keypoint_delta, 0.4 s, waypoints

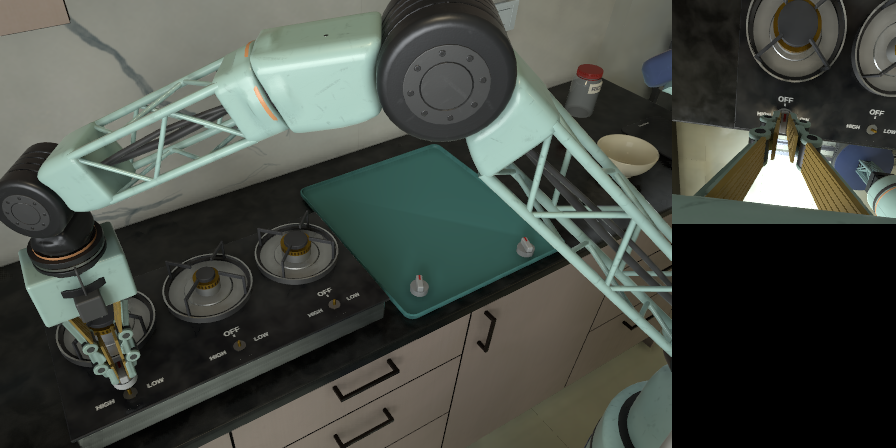R -342 736 530, 0 100 0, 87 0 50, 11. Camera 1737, 0 65 76, 100 1 0

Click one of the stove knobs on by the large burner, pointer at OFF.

R503520494509500505490500494
